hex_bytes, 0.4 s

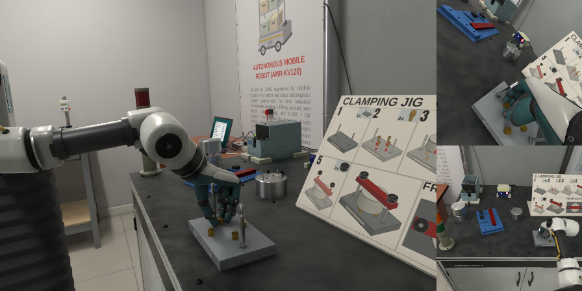R -14 264 578, 8 100 1, 73 -7 68, 12, tips 14 33 124, 24 60 125, 6 60 126, -11 43 56, -22 41 51. Base. Camera 282, -1 19 98, 100 6 0

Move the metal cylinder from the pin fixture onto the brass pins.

7FF83D5DB8117F17E3D9D80C80C7FD80080E8008008198008037FC8358087D9826800800800
